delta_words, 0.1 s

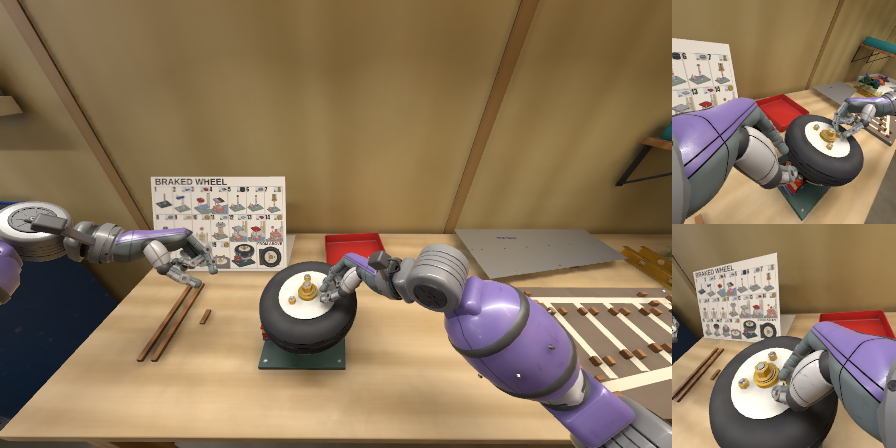R -21 363 290, -71 69 -12, -9 8 99, 2, tips 16 35 123, 16 60 124, 6 44 67, -10 41 59. L -247 313 290, 67 67 -32, -43 0 -90, 9, tips 15 -30 125, 15 -64 125, 6 -44 74, -10 -40 66. Base. Head 0 34. Camera 1359, 0 56 83, 100 0 0

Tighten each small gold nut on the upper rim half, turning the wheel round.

R up 1 tipnear 1 ccw 1 open 8t499493501i499504501m500500504r500499506 L right 0 close 1t500501500i500500500m500500500r500500500 B500500500
